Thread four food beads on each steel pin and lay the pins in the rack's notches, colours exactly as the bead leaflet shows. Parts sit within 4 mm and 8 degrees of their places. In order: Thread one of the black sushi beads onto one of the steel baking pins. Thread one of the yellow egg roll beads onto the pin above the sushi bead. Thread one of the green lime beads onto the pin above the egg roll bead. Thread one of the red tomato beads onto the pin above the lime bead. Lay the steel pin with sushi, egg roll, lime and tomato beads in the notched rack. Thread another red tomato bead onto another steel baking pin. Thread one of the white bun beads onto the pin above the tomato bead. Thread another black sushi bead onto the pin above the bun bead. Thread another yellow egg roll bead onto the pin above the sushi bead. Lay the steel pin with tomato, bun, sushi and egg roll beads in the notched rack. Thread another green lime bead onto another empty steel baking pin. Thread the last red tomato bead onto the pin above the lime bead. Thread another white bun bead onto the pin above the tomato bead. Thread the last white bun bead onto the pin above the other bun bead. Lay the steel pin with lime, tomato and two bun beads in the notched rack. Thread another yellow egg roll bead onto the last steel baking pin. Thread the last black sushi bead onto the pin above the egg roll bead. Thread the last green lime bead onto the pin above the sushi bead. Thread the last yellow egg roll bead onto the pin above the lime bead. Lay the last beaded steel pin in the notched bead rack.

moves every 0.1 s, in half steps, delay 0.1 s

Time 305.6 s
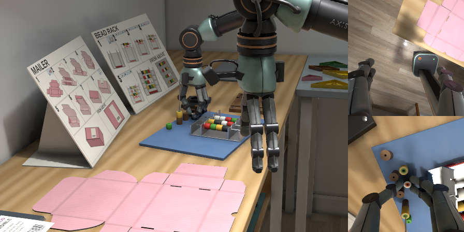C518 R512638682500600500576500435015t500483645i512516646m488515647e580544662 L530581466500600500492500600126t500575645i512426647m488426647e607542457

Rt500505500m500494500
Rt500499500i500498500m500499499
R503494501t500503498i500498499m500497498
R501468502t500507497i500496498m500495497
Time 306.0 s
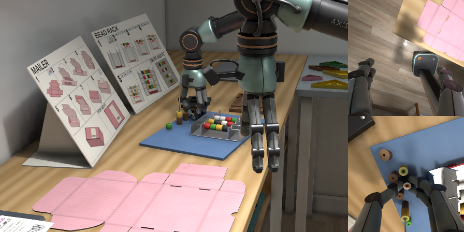C518 R512640682500600500576500435009t500486646i512513647m488512648e579544661 L530581466500600500492500600126t500575645i512426647m488426647e607542457

R501434502500502500500t500510496i500495498m500494498
R500406500498504501500i500495498m500494498
R501392496498508501500i500494498m500493498
R494392489500522500500t500507497
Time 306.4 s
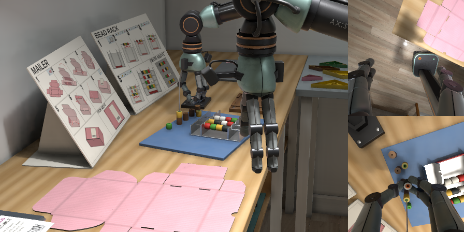C518 R512625682499600500574501433007t500488645i512513646m488512647e586542668 L530581466500600500492500600126t500575645i512426647m488426647e607542457

R483392481500536500500
R466404467497542499500
R454422457497542499500
R455452454499534498500
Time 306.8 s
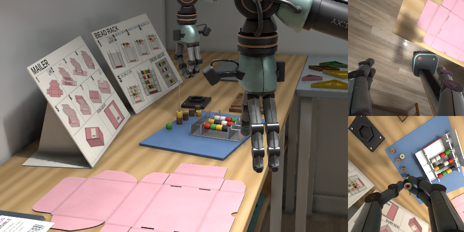C518 R508605678499600500558501418007t500488645i512512646m488511647e587536675 L530581466500600500492500600126t500575645i512426647m488426647e607542457

R464476462500524500500
R480492479
hold
R504498501500500500500
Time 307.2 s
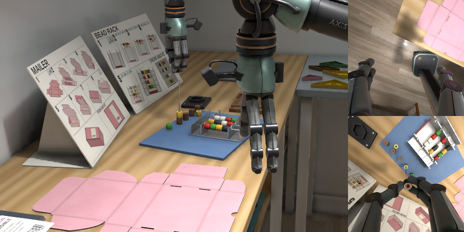C518 R499599670499600500542500409006t500488645i512511646m488512647e580539669 L530581466501600500492500600126t500575645i512426647m488426647e607542457

hold
R503502503
R507518508496500499500t500505498i500498499
R513530513490500497500t500504498i500499499m500494497
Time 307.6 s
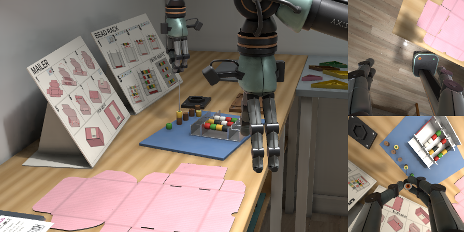C518 R500599671499600500542500409006t500488645i512511646m488512647e580539669 L530581466500600500492500600126t500575645i512426647m488426647e607542457

R512528511
R508518504
R504516499m500495498
R501520497
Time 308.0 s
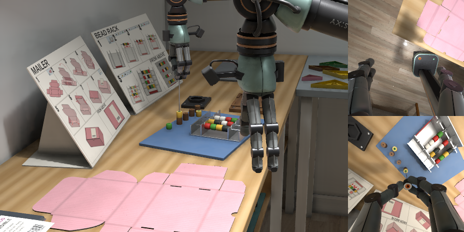C518 R501605673501600496542496409007t500488645i512512646m488511646e580539669 L530581466500600500492500600126t500575645i512426647m488426647e607542457

R499538498
R499558498
R502570499
R502570499t500504499m500496499
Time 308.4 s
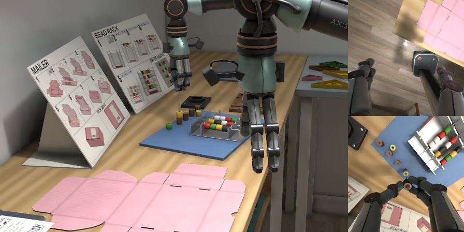C518 R501616672501600496542496409007t500487645i512513646m488511646e578541665 L530581466500600500492500600126t500575645i512426647m488426647e607542457

R502560499t500501500i500499500m500499500
R501546497t500499500i500501500m500501500
R501522497t500498500i500502500m500502500
Rt500497500i500504500m500503500
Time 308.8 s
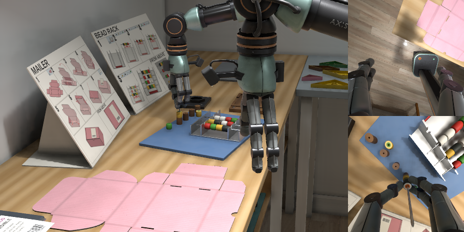C518 R501628672501600496542496409010t500486645i512513646m488512647e575544659 L530581466500600500492500600126t500575645i512426647m488426647e607542457

Rt500496500i500504500m500504500
R503498501t500497500
Rm500504500
Rt500498500
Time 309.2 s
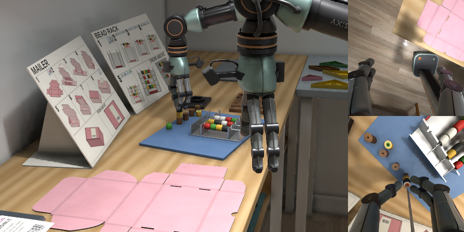C518 R501628672501600496542496409017t500482645i512517646m488516647e574544659 L530581466500600500492500600126t500575645i512426647m488426647e607542457

R502492499
R502464499
R502430499i500501501
R503404501
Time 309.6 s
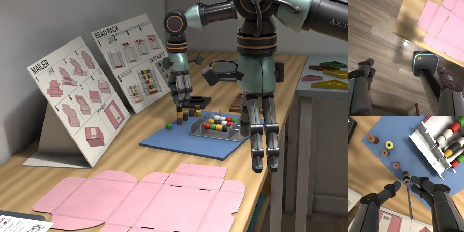C518 R501623672501600496542496409020t500481645i512518646m488518647e576544660 L530581466501600500492500600126t500575645i512426647m488426647e607542457

R503398501
R500422500
R494466496500502500500
R483526481502504499500
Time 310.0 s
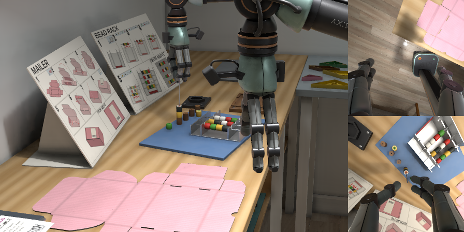C518 R501605672500600497542497409021t500481645i512519647m488518647e580540668 L530581466500600500492500600126t500575645i512426647m488426647e607542457

R474574462502504499500
R471594453503504501500
R474594456505504502500
R483576468505504502500
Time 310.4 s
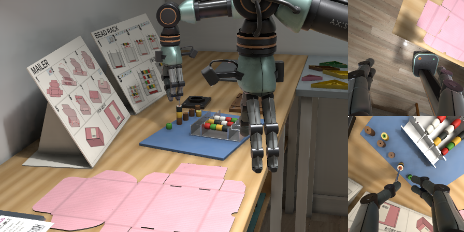C518 R495621665501600498538498408021t500481645i512519647m488519647e573544657 L530581466500600500492500600126t500575645i512426647m488426647e607542457

R492556482
R499528492
R501508497
hold
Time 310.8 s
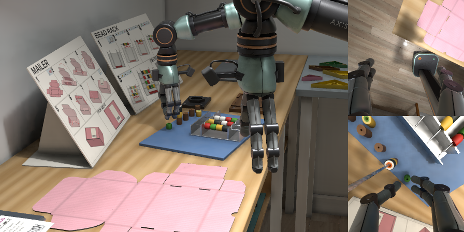C518 R493631661500600500537500407021t500481645i512519647m488519647e567545649 L530581466500600500492500600126t500575645i512426647m488426647e607542457

hold
R503522501
R503544501502502499500t500504501i500495500m500495500
R502540499i500494500m500494500
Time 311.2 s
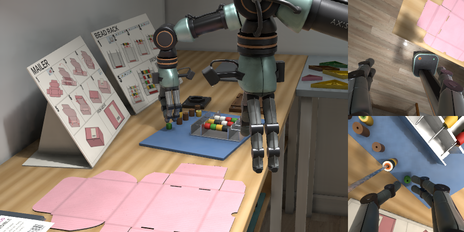C518 R493635661500600500537500407021t500481645i512519647m488518647e566545648 L530581466500600500492500600126t500575645i512426647m488426647e607542457

R500524500t500505500i500494500
R502510499t500506500i500494500m500494500
Rt500506500i500494500m500494500
Rt500501500i500498500m500497500
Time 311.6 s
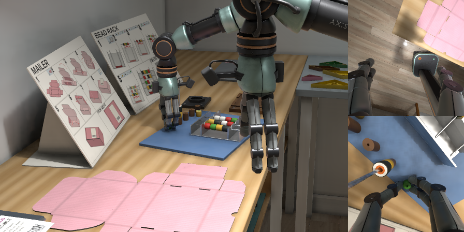C518 R493640661500600500536500407010t500486646i512513647m488513647e562544646 L530581466500600500492500600126t500575645i512426647m488426647e607542457

R503494501t500504498i500497498m500497498
R503474503t500508496i500495497m500495497
R504446505500498500500t500511495i500493497m500494497
R507422508500496500500i500493497
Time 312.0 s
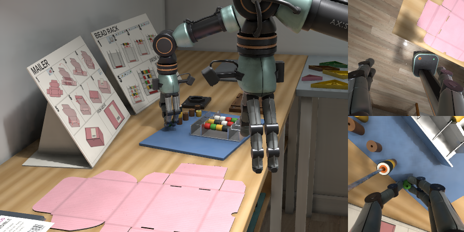C518 R493636661500600501537501407008t500487646i512511647m488511647e563544646 L530581466501600500492500600126t500575645i512426647m488426647e607542457

R510408511500494500500i500492497m500493497
R512398517500494500500
R515400518498494501500
R517396524497494499500
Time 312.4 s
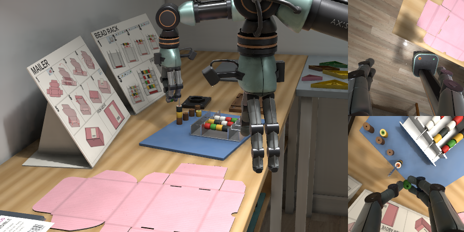C518 R495619663500600501540501408007t500487645i512511647m488511647e573545654 L530581466500600500492500600126t500575645i512426647m488426647e607542457

R520404527499494498500
R520436527499494498500
R517466524
R511486515
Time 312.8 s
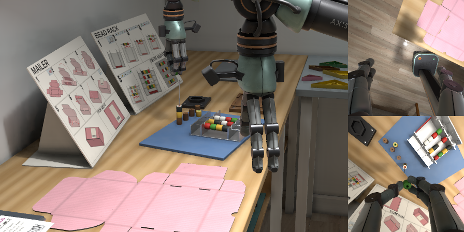C518 R499600669500600501545501410007t500487645i512511647m488511647e578541666 L530581466500600500492500600126t500575645i512426647m488426647e607542457

hold
hold
hold
R508514504
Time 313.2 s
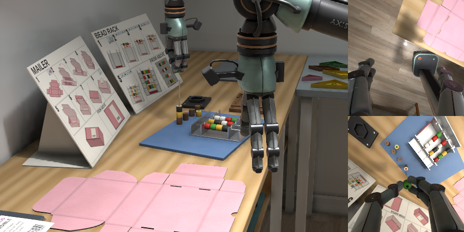C518 R500599671500600500545500410007t500487645i512511647m488511647e579539668 L530581466500600500492500600126t500575645i512426647m488426647e607542457

R513530508499498503500
R513530506
R506520504
R503514501
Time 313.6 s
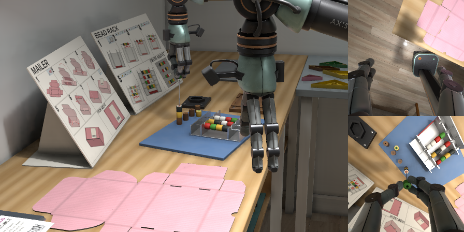C518 R501604672500600500545500411007t500487645i512511647m488511647e581540668 L530581466500600500492500600126t500575645i512426647m488426647e607542457

R502520499
R501550497
R499576498t500507497i500494498m500495498
R499580498t500502499i500498499m500498499
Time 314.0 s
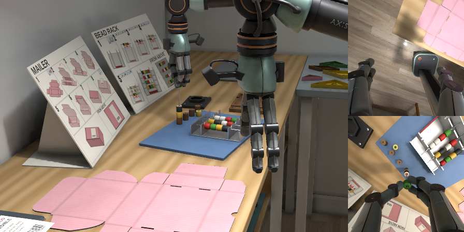C518 R501613672500600500545500411007t500487645i512511647m488511647e580542665 L530581466500600500492500600126t500575645i512426647m488426647e607542457

R500568500t500499500i500501500m500501500
R500536500t500498500i500502500m500502500
Rt500497500i500503500m500503500
R504498499t500496500i500504500m500504500
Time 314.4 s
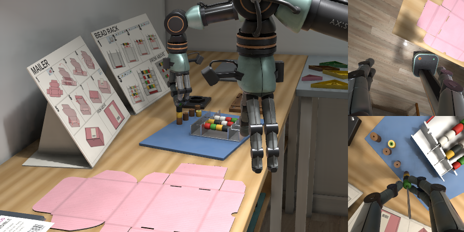C518 R500625672500600500545500411011t500485646i512513647m488513647e577544659 L530581466500600500492500600126t500575645i512426647m488426647e607542457

Rt500495500i500506500m500505500
Rt500497500i500504500
hold
R500480500
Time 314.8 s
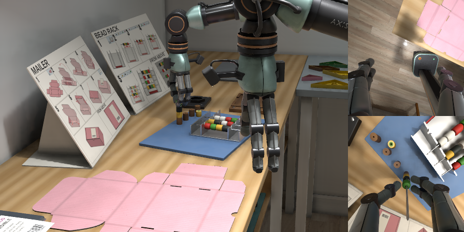C518 R501625671499600500545500411020t500481646i512518647m488518647e577544659 L530581466500600500492500600126t500575645i512426647m488426647e607542457

R501446502
R503416501
R503396501
R515412514500502500500
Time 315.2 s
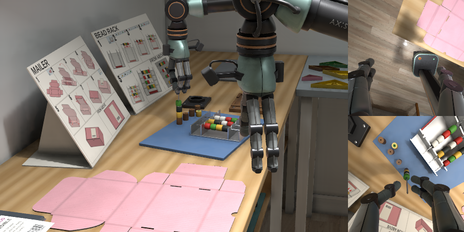C518 R501615671499600500545500411021t500481646i512518647m488519647e579543663 L530581466501600500492500600126t500575645i512426647m488426647e607542457

R533460535502504499500
R547514550502506499500
R550558555500506500500
R549584551500508500500
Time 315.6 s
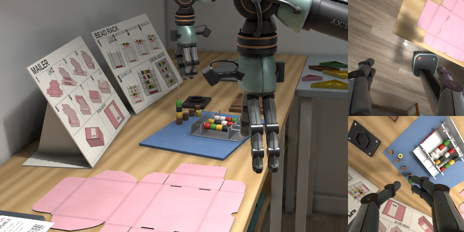C518 R508607679499600502542502409021t500481646i512518647m488519647e586537673 L530581466500600500492500600126t500575645i512426647m488426647e607542457

R542592543503508501500
R534586533504506501500
R522568522504504501500
R511544509
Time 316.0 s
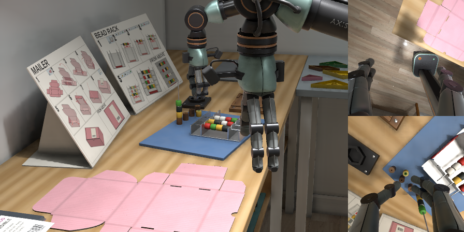C518 R516626688499600503538503407021t500481646i512518647m488519647e589539672 L530581466500600500492500600126t500575645i512426647m488426647e607542457

R505516502
hold
hold
hold
R499520503501502502500
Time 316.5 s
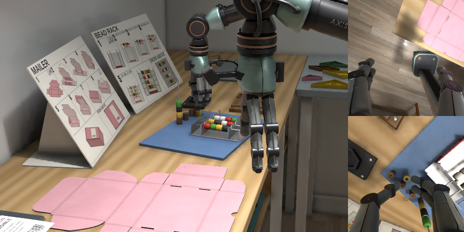C518 R517631689499600504537504407021t500481646i512518647m488519647e588541670 L530581466500600500492500600126t500575645i512426647m488426647e607542457

R499542503t500505500i500495500m500495500
R500542500i500494500
R502526499t500505500i500494500m500495500
R502510499t500505500i500494500m500494500
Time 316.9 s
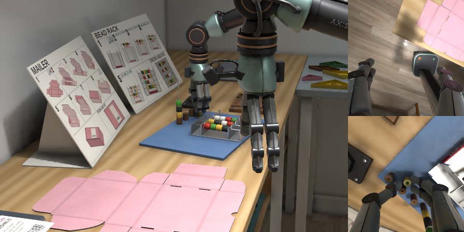C518 R516637689499600504536504407014t500484646i512515647m488516647e585542666 L530581466500600500492500600126t500575645i512426647m488426647e607542457

Rt500501500i500499500m500494500
Rt500501499i500498499m500499499
R502494499t500505498i500496498m500498498
R501466497500496500500t500508497i500494498m500497498
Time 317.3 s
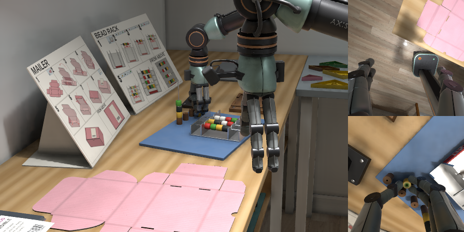C518 R516639689498600504537504407010t500485646i512513647m488512647e584543665 L530581466500600500492500600126t500575645i512426647m488426647e607542457

R498432494500490500500m500496498
R491410480498474501500i500494498m500495499
R482402466497458499500t500507497i500493497m500494498
R473400458497450497500t500508497i500492497
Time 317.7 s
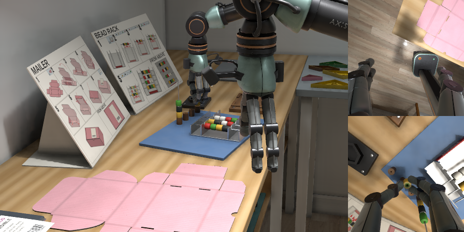C518 R515629688498600504542504409008t500487645i512512647m488512646e590540671 L530581466501600500492500600126t500575645i512426647m488426647e607542457

R463402453497448497500
R457408447497448497500
R457420447497452499500
R462448456497462499500
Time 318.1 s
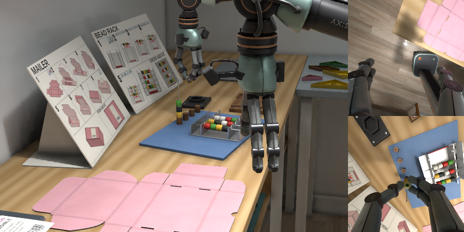C518 R507606677499600501576502434007t500487645i512512647m488512646e587537674 L530581466500600500492500600126t500575645i512426647m488426647e607542457

R468476469499472498500
R483492481499486498500
R496496493
hold
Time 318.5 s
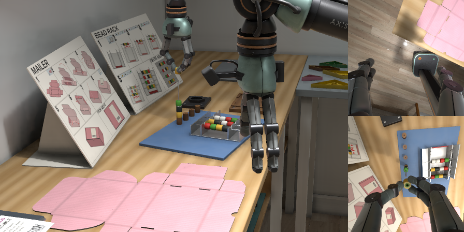C518 R500599670500600500588500452007t500487645i512512647m488512646e580539669 L530581466500600500492500600126t500575645i512426647m488426647e607542457

hold
hold
hold
R501512504500498500500
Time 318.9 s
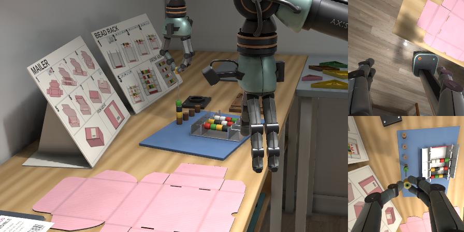C518 R500599670500600500588500452007t500487645i512512647m488512646e580539669 L530581466500600500492500600126t500575645i512426647m488426647e607542457

R501526508
R503524508
R503518503
R502516499
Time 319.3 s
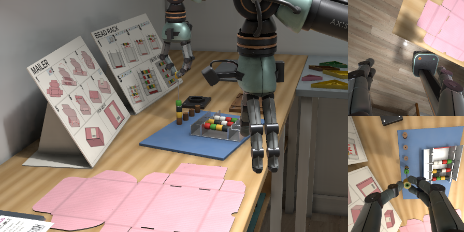C518 R500603671500600500588500453007t500487645i512512647m488512646e580540668 L530581466500600500492500600126t500575645i512426647m488426647e607542457

R504520499
R503540501
R504560501t500506498i500494498m500496499
R504560501t500502499i500498499m500498499
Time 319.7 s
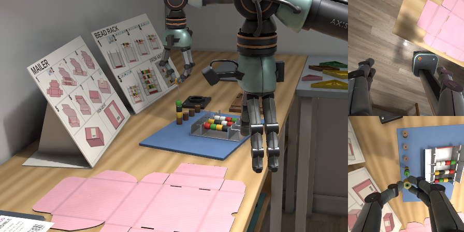C518 R500609671500600500588500453007t500487645i512512647m488512646e579541665 L530581466500600500492500600126t500575645i512426647m488426647e607542457

R503546501t500499500i500501500m500501500
R503528501t500498500i500502500m500502500
Rt500497500i500503500m500504500
Rt500496500i500504500m500505500
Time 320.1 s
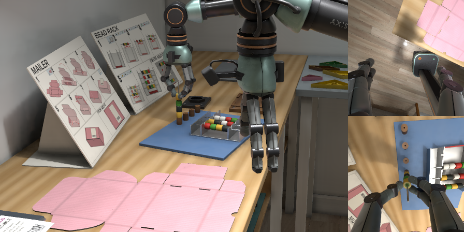C518 R500620672500600500588500453010t500486646i512513647m488513647e578544661 L530581466500600500492500600126t500575645i512426647m488426647e607542457

Rt500495500i500506500m500505500
Rt500497500i500504500m500503500
R502492499
R502464499
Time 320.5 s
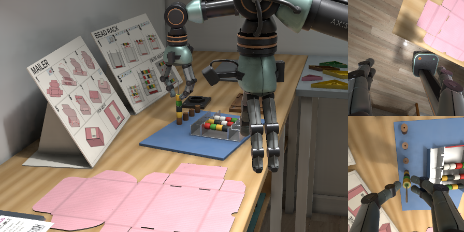C518 R501620672500600500588500453020t500481646i512518647m488518647e578544661 L530581466500600500492500600126t500575645i512426647m488426647e607542457

R502432499t500498500i500502500m500502500
R502410499504500501500
R508410497511502501500
R516446490528504503500
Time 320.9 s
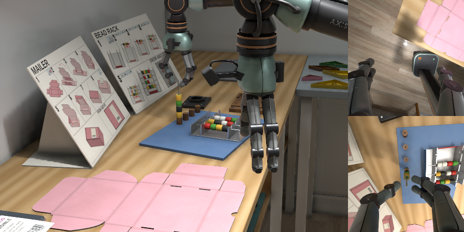C518 R500607671499600501588501453023t500479646i512520647m488519647e580541666 L530581466500600500492500600126t500575645i512426647m488426647e607542457

R521486487547508507500
R523510481556506508500
R521516482558502510500
R519522483558496510500
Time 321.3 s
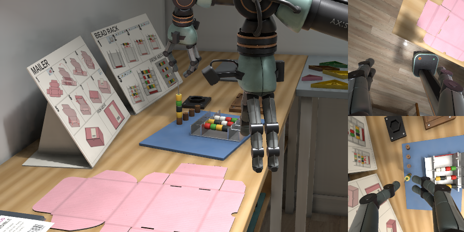C518 R504601670496595530586519452024t500479646i512520647m488520647e586547658 L530581466500600500492500600126t500575645i512426647m488426647e607542457

R521526487558488508500
R521530488559482505500
R521534488561474507500
R521536487563464504500
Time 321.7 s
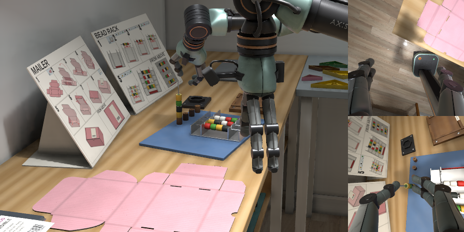C518 R508606668487574566587541471025t500479646i512520647m488520647e594556635 L530581466500600500492500600126t500575645i512426647m488426647e607542457

R523540486563454500500
R521540488558446497500
R520542491552442491500
R517544494546438486500
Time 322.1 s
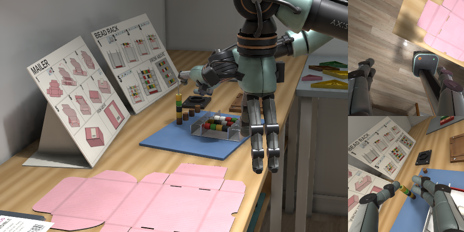C518 R511612666467543584588545512025t500479646i512521647m488520647e605557623 L530581465500600500492500600126t500575645i512426647m488426647e607542457

R512542498538436483500
R510540503535436478500
R503536508531436473500
R496532512524442473500
